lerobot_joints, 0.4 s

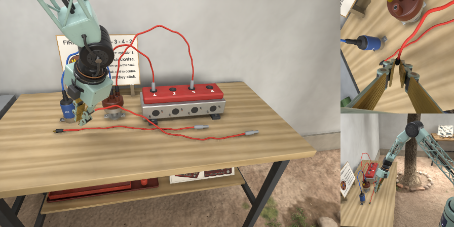R joints 32 48 102 52 35 -34, 810 -299 102, 33 33 -89, -60 -65 -46, 14. Torso joints 157. Base. Camera 149 -496 569, 80 -17 -58, -19 -98 3
{"j1.pos": 31.6, "j2.pos": 47.9, "j3.pos": 102.1, "j4.pos": 52.2, "j5.pos": 35.0, "j6.pos": -33.5, "grip.pos": 8, "t1.pos": 157.1, "forward.pos": 0.0, "left.pos": 0.0, "turn_left.pos": 0.0}

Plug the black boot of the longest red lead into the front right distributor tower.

{"j1.pos": 32.2, "j2.pos": 45.6, "j3.pos": 105.1, "j4.pos": 65.3, "j5.pos": 27.9, "j6.pos": -60.6, "grip.pos": 0, "t1.pos": 157.1, "forward.pos": -0.1, "left.pos": 0.0, "turn_left.pos": 0.0}
